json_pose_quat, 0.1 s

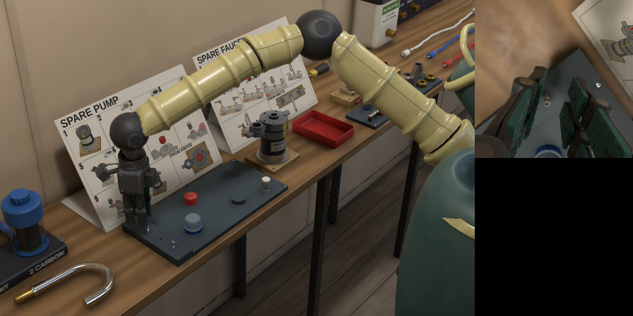R 805 132 930, 0 0 -100, 33 -94 0, 26. Camera 28 1120 1910, 38 -74 -55, -89 -46 0
{"arm": {"position": [0.805, 0.132, 0.930], "rotation": [0.001, 0.986, 0.166, 0.002], "gripper": 0.026}}

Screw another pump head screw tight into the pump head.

{"arm": {"position": [0.804, 0.132, 0.926]}}
